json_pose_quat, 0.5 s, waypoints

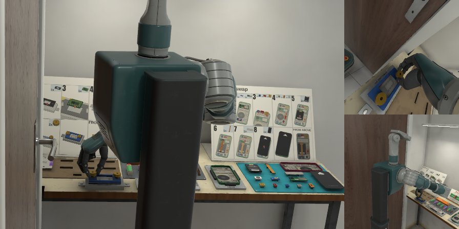R 512 -3 44, 0 2 -100, -8 100 2, 17, tips 14 31 124, 24 64 125, 6 62 125, -10 41 57, -21 41 52. Base. Camera -1098 444 768, 88 -39 -29, -38 -92 9
{"arm": {"position": [0.512, -0.003, 0.044], "rotation": [0.001, 0.039, -0.999, -0.010], "gripper": 0.017, "thumb": [0.014, 0.031, 0.124], "index": [0.024, 0.064, 0.125], "middle": [0.006, 0.062, 0.125], "ring": [-0.010, 0.041, 0.057], "little": [-0.021, 0.041, 0.052]}, "base": [0.000, 0.000, 0.000]}

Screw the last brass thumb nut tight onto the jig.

{"arm": {"position": [0.505, -0.002, 0.043], "rotation": [-0.003, -0.358, -0.934, -0.011], "gripper": 0.001, "thumb": [0.021, 0.051, 0.117], "index": [0.022, 0.052, 0.122], "middle": [0.006, 0.051, 0.121], "ring": [-0.011, 0.042, 0.056]}}
